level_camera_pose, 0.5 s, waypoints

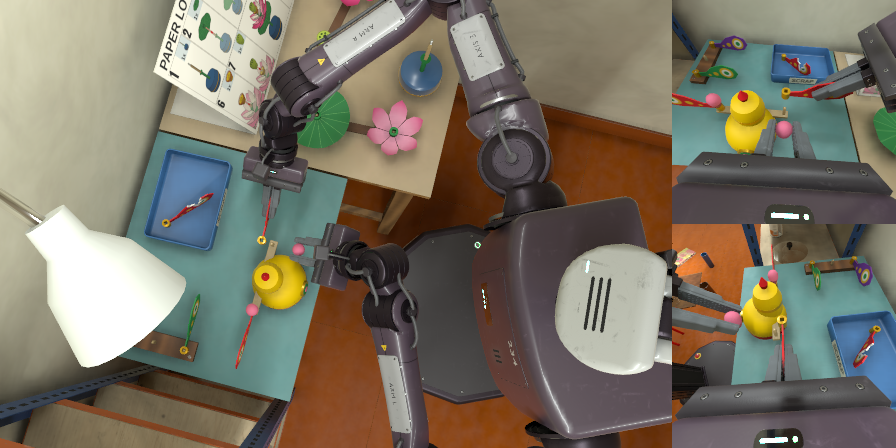R -130 1205 196, -18 72 -67, -97 0 25, 2. L -71 1198 118, -71 67 20, 26 0 97, 23. Base. Camera 1320, 0 99 14, 100 0 0
R467801299482572433403500525002 L482799280429567520526500597023 B500500500

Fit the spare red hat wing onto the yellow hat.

R468802299483572433403500525000 L482799280428567519526500597018
